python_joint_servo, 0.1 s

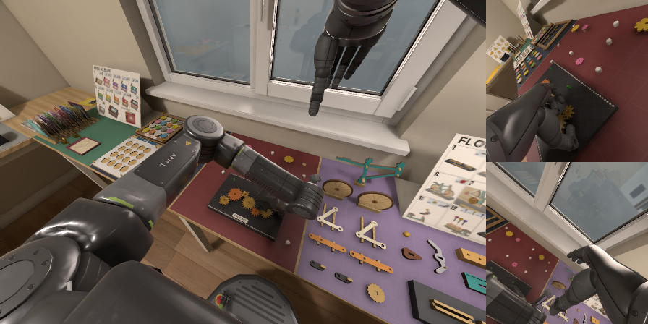R joints 116 9 -65 93 75 -113 77, 437 27 432, 0 0 -100, 100 0 0, 96, tips 15 -12 123, 21 106 124, 4 106 125, -13 107 122, -28 104 102. L joints 86 11 -110 103 68 -108 166, 396 73 16, 0 0 -100, -34 -94 0, 31, tips 16 -16 107, 16 -78 108, 6 -44 74, -10 -41 63, -22 -40 57. Torso joints 249. Camera 108 33 575, 61 29 -74, 40 -92 -3
right.servo_j([2.022, 0.162, -1.132, 1.628, 1.303, -1.966, 1.352])
right.gripper.move(0.096)
right.move_thumb(0.015, -0.012, 0.123)
right.move_index(0.021, 0.106, 0.124)
right.move_middle(0.004, 0.106, 0.125)
right.move_ring(-0.013, 0.107, 0.122)
right.move_little(-0.028, 0.104, 0.102)
left.servo_j([1.509, 0.187, -1.912, 1.794, 1.188, -1.878, 2.890])
left.gripper.move(0.031)
left.move_thumb(0.016, -0.016, 0.107)
left.move_index(0.016, -0.078, 0.108)
left.move_middle(0.006, -0.044, 0.074)
left.move_ring(-0.010, -0.041, 0.063)
left.move_little(-0.022, -0.040, 0.057)
torso.move(0.249)

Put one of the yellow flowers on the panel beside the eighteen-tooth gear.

left.servo_j([1.525, 0.192, -1.895, 1.810, 1.205, -1.896, 2.890])
left.gripper.move(0.030)
left.move_thumb(0.015, -0.015, 0.107)
left.move_ring(-0.010, -0.041, 0.065)
